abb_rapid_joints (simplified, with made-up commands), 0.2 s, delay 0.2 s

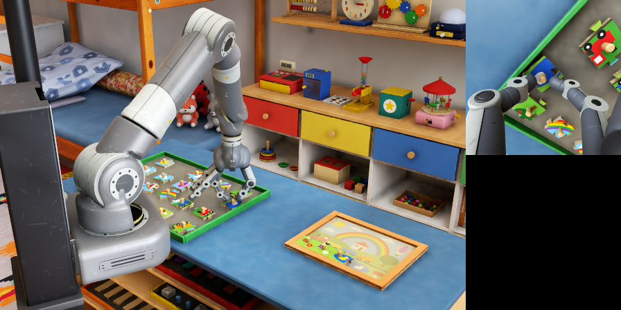R joints -17 45 28 101 -42 48 -106, 492 360 44, 0 -1 -100, -90 43 0, 18, tips 0 -22 176, 30 123 159, 0 19 178, -30 124 157. Torso joints 740. Base. Camera -130 -1078 845, 37 84 -39, 91 -40 -2
MoveAbsJ [-17.4,45.0,28.0,101.2,-42.2,48.0,-105.8], v10, fine, tool0;
g_MoveTo 18.1;
Set_thumb [0.0,-22.3,175.5];
Set_index [30.3,123.0,158.6];
Set_middle [0.0,19.1,178.1];
Set_ring [-30.3,124.5,157.2];
Set_torso [740.2];
Set_base [0.0,0.0,0.0];

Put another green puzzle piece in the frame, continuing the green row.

MoveAbsJ [-17.7,45.6,27.7,101.1,-42.4,47.2,-105.3], v20, fine, tool0;
g_MoveTo 0.0;
Set_thumb [0.0,-14.3,175.9];
Set_index [30.3,124.8,157.4];
Set_middle [0.0,13.6,178.2];
Set_ring [-30.3,124.4,157.4];
